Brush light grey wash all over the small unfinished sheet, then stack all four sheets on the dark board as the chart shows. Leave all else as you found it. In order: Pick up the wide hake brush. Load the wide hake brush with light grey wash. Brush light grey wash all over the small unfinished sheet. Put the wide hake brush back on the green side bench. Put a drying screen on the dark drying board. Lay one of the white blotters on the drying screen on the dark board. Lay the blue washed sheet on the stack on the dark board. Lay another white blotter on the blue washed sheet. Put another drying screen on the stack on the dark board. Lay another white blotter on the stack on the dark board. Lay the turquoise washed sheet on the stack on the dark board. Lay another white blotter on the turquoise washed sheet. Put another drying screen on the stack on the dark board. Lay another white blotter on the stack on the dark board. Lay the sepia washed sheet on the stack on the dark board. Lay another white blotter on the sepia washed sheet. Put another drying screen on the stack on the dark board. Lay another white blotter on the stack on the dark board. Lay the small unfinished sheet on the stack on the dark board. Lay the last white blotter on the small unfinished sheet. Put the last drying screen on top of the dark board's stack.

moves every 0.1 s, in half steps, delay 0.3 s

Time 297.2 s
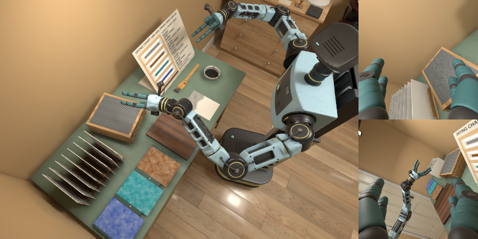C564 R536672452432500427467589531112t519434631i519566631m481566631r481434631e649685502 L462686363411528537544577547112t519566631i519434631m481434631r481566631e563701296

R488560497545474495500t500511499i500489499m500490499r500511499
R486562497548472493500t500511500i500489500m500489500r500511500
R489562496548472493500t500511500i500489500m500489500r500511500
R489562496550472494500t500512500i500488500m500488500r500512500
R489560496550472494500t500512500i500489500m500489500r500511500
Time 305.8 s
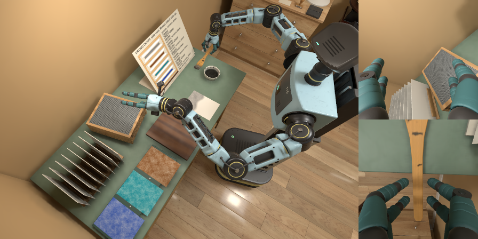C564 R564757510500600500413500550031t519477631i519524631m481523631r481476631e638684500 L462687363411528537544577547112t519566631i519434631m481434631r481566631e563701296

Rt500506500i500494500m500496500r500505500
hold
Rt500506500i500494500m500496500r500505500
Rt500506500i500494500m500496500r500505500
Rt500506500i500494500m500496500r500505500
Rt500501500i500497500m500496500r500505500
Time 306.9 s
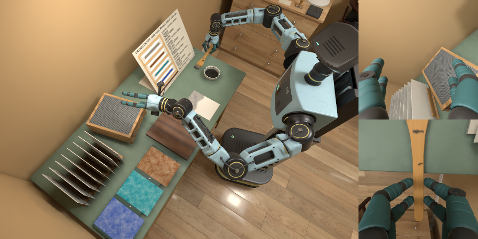C564 R564757510500600500413500550016t519485632i519516632m481517631r481485632e639684500 L462686363411528537544577547112t519566631i519434631m481434631r481566631e563701296

Ri500461474m500464477
Rt500525486
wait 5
R501492498
R501478498
R501456498
R503432499
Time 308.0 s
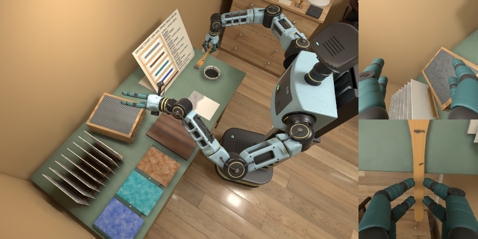C564 R564757510500600500413500550011t519488630i519515631m481515631r481488630e639684500 L462686363411528537544577547112t519566631i519434631m481434631r481566631e563701296

R503412499
R503398499e503470499
R501408498
R501436498
hold
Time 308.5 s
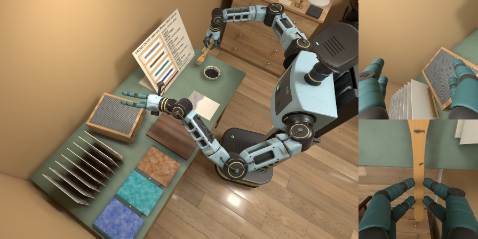C564 R564745510500600501413499550011t519488630i519515631m481515631r481488630e640681501 L462686363411528537544577547112t519566631i519434631m481434631r481566631e563701296

hold
hold
hold
R515496463502516494500t500524487m500464476 L531486465502498490500t500495500i500505500m500505500r500495500
R529494428504530489500 L562474432503494477500
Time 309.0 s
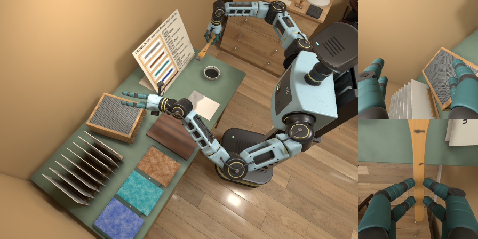C564 R564738510500600500413500550011t519488630i519515631m481515631r481488630e640679501 L462687363411528537544577547112t519566631i519434631m481434631r481566631e563701296

R542490396506544485500 L592466406503490465500t500495500i500505500m500505500r500495500
R548486381507548483500 L609468400504490458500t500496500i500504500m500504500r500496500
R550484376506552481500 L616476411503488454500t500493501i500510502m500510502r500490502
R551482374506552481500 L618486427504488452500t500499500i500502500m500502500r500498500
R553478375506552481500 L619498447503488450500t500494501i500510502m500510502r500490502
R553476375506552481500e476486495 L618510464503488450500t500502499i500497499m500497499r500503499e517474468
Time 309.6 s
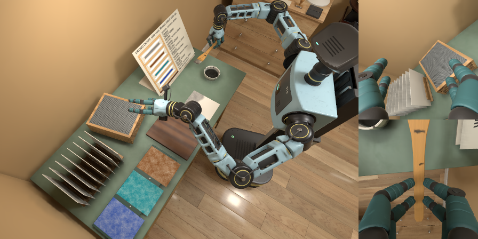C564 R570736496507600503426503567011t519488630i519515631m481515630r481488630e642679501 L475682351415541533553568551102t519559631i519441631m481441631r481559631e569697284

R554472377506552479500 L616520484503486450500
R555470380505552478500 L613530503503486450500
R555468386505552478500 L609542523504486448500
R554468392504552480500 L603550539504488448500
R554466399506552481500 L598558557504488448500
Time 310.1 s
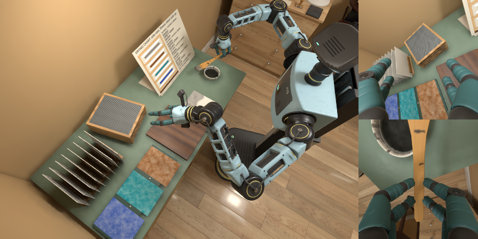C564 R579732473520598503453507588011t519488630i519515631m481515630r481488630e639677500 L497684342429565529567547558098t519557631i519443632m481443632r481557632e572693277

R553466407506552481500 L593564570503488450500e471512546
R551464417506552479500 L587572585503486450500e467502549
R549466427505554478500 L580576595503486450500e466494551
R546466439505554478500 L571580602503486450500e466494557
R544468451504554480500 L562582609505488450500e466504568
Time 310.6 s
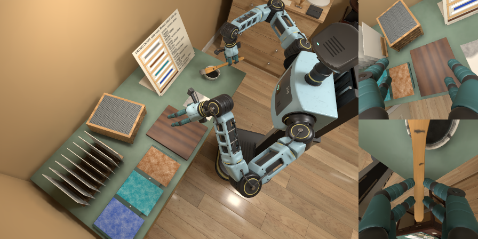C564 R589726453532595498486507599011t519488630i519515631m481515630r481488630e634674499 L516695351451583526573522565100t519558631i519442631m481442631r481558631e569695283

R541470467506552481500 L553584614504488452500e467518582
R536472480506550481500 L545586619503488454500e470532596
R528480490504536484500 L537584623505488455500e475538604
R517488494502522490500 L529584626505488455500e481538611
R508494497t500523488i500461473 L519584629505488457500e487532613
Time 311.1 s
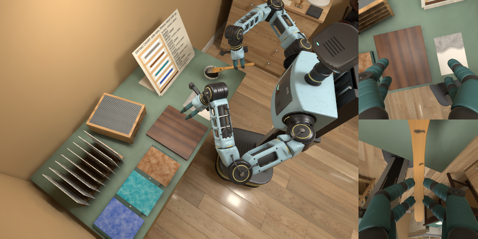C564 R598720443542590489521503598011t519488630i519515631m481515630r481488630e634673498 L528711371478594525570498571100t519558631i519442631m481442631r481558631e562696296

L510584629506488457500
L501582630506488457500
L494576623505488461500
L495556588505492472500
L497532550
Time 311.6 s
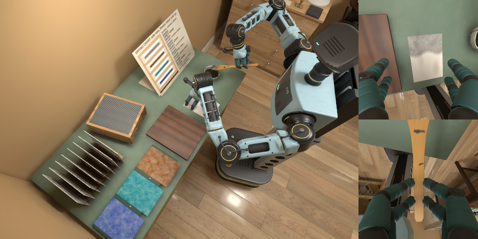C564 R600718442545588484534500594011t519488630i519515631m481515630r481488630e635673499 L533727395505596526560476576100t519558631i519442631m481442631r481558631e559702318

hold
L500502504
hold
hold
L501500498
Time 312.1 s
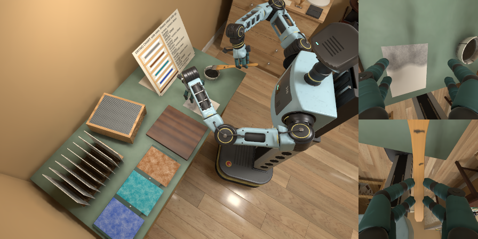C564 R600718442545588484534500594011t519488630i519515631m481515630r481488630e635673499 L532735409519594528552466578100t519558631i519442631m481442631r481558631e560702330

hold
L500500496
hold
hold
hold
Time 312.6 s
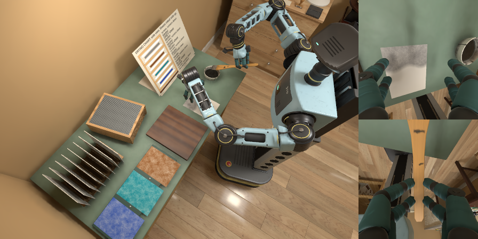C564 R600718442545588484534500594011t519488630i519515631m481515630r481488630e635673499 L532735409519594529552466578100t519558631i519442631m481442631r481558631e560702330

hold
R494524500 L500524500
R486548503499500497500e486508497 L499550504
R479570504 L498572506
R478574506500500496500 L496576505
R488556504 L499566504
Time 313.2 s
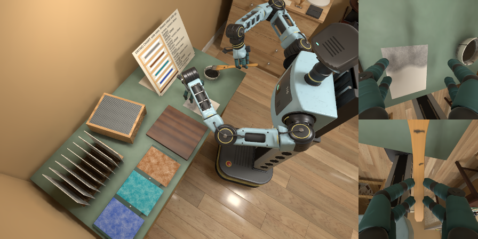C564 R599720442545588484534500594011t519488630i519515631m481515630r481488630e634673499 L532738409519594529552466578100t519558631i519442631m481442631r481558631e561703330

R501532498500500500500 L500554500500500500500
R511512494 L503534499
R516500492
R521484491500500504500
R526466489503500508500t500523489i500461474m500464475
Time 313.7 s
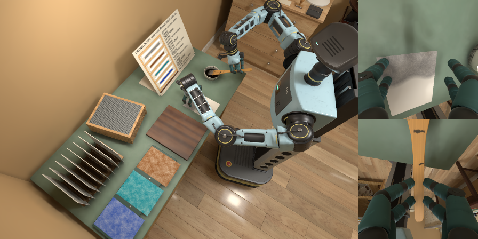C564 R597730443547587483534500594011t519488630i519515631m481515630r481488630e632676498 L531750410519594528552466578100t519558631i519442631m481442631r481558631e563708331

R530452489504500510500
R533446487504500510500 L501500498
R525458491503500508500
hold
hold
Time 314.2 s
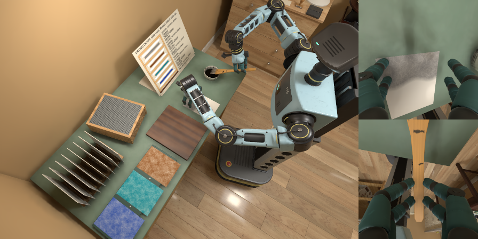C564 R602725441543589485534500594011t519487631i519515631m481515630r481487630e636674499 L531751410519594528552466578100t519558631i519442631m481442631r481558631e563708331

hold
R501498496
Li500500499m500500499
hold
L501502498
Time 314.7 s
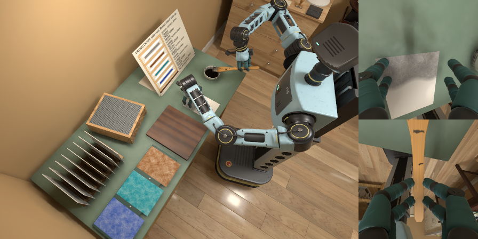C564 R603722441541590486534500594011t519487631i519515631m481515630r481487630e638674500 L531751410519594528552466578100t519558631i519442631m481442631r481558631e563708331

L501504498
hold
Li500500501m500500501
hold
hold
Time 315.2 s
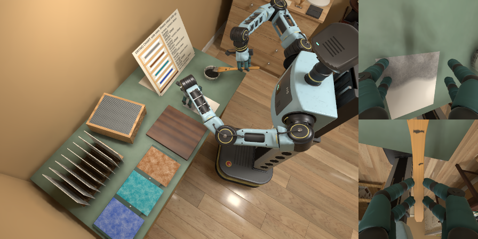C564 R604722440541590486534500594011t519487631i519515631m481515630r481487630e638674500 L531751410519594528552466578100t519558631i519442630m481442630r481558631e563708331

R498508458500500504500 L501506498
R497516417503500508500 L501508498
R495524379504500512500e411478464 L501510498
R494528364506500513500
R494530360503500514500
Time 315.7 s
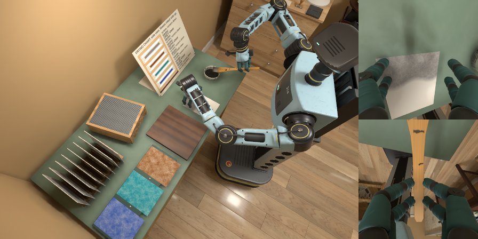C564 R603723436540591486534500594011t519487631i519515631m481515630r481487630e634673499 L531751410519594528552467578100t519558631i519442631m481442631r481558631e563708332

R493532361503500514500
R491542367502500516500
R485552377502500516500
R469564406503500519500
R450570437503500519500 Li500499500
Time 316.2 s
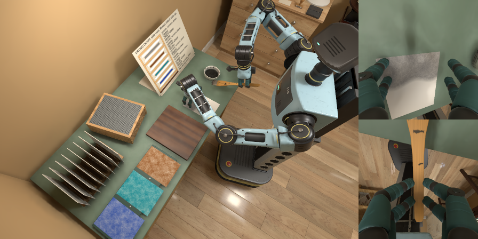C564 R601729411532594490533499594011t519487631i519514631m481515630r481487630e613670487 L531751410518595527553467579099t519558631i519442631m481442631r481558631e563708332

R423560482502500516500e469512466
R399546520501502513500 Lm500499500
R390534544502502512500
R395530552
R423536542
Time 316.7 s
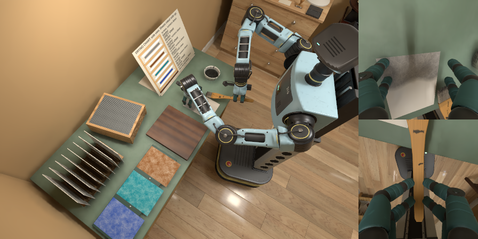C564 R591740400523597493533499594011t519487631i519514631m481515630r481487630e602672476 L531751410518595527553467579099t519558631i519443631m481443631r481558631e563708332

R458542524 Li500498500
R497536501 Lm500499500
R529522482 Lm500498500
R549508468 Li500498499
R559502461
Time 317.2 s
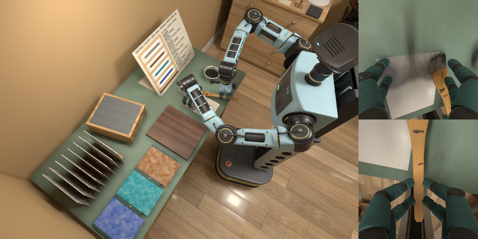C564 R578747407520598493534500594011t519487631i519514631m481515630r481487630e602675476 L531751410518595527552467579099t519558631i519442631m481442631r481558631e563708332

R561500460
R561500460
R561500460
R564500459e486494481 Li500498500
R564500459e484496476
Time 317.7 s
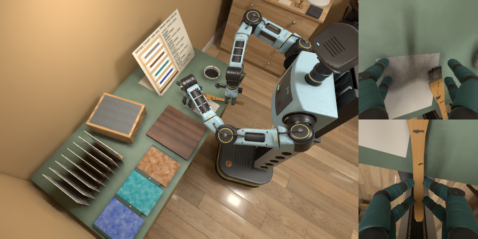C564 R588748401519598493534500594011t519487631i519514631m481515630r481487630e600675474 L531751410518594527552467579100t519558631i519442631m481442631r481558631e563708332

R563500461e484494476
R561500460
R561500460
R561500460
R562500458
